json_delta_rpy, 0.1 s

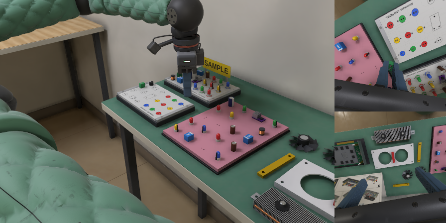R 560 -624 247, 0 0 -100, 0 100 0, 110. L 606 -168 66, 1 -1 -100, 70 72 0, 10. Base. Camera 47 -723 459, 57 65 -50, 73 -68 -5

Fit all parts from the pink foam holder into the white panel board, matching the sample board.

{"left": {"position": {"x": -1.8, "y": 14.2, "z": 0.6}, "rotation": {"roll": 0.2, "pitch": 0.1, "yaw": -9.3}, "grip": 0.00}}
